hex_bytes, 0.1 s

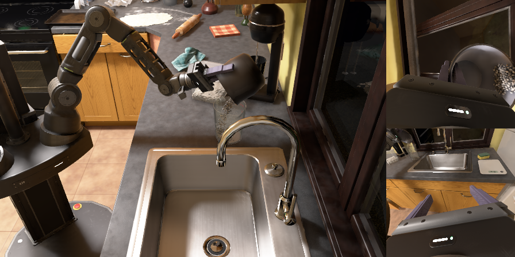R -582 681 493, 87 46 17, 25 -10 -96, 110. L 109 543 1036, 85 -40 -35, 49 83 26, 12. Camera 1758, -2 60 80, 100 4 0

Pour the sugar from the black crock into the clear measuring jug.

8008008008008008000008027FC7F58137FB80AFFF
